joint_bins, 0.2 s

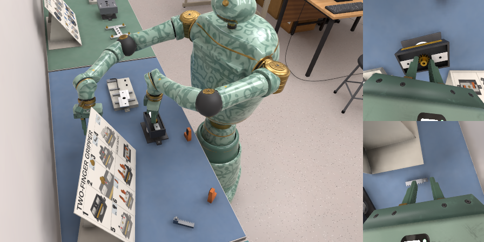R joints 83 25 -80 54 -115 80 -54, 657 -168 69, 19 30 -93, 85 -53 0, 33. L joints 101 0 -105 93 118 -89 73, 400 -65 86, 2 0 -100, 72 70 2, 26. Torso joints 331. Base. Camera 958 706 1040, -48 -51 -71, -77 63 7

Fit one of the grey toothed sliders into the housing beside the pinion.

122 123 129 118 129 121 124 77 134 130 131 131 135 125 128 60 128 128 128 128
